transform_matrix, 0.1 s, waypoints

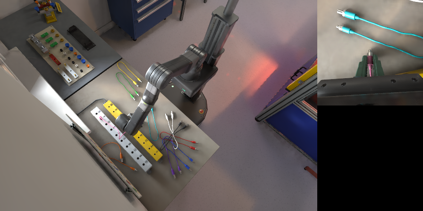R 551 10 22, -47 7 -88, 15 99 0, 12. Base. Camera 808 355 1302, -31 -25 -92, -71 71 5
matrix: -0.867 0.153 -0.475 0.551 0.135 0.988 0.071 0.010 0.480 -0.002 -0.877 0.022; gripper: 0.012
base: 0.000 0.000 0.000

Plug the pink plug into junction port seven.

matrix: -0.868 0.154 -0.472 0.551 0.136 0.988 0.072 0.011 0.477 -0.001 -0.879 0.063; gripper: 0.000
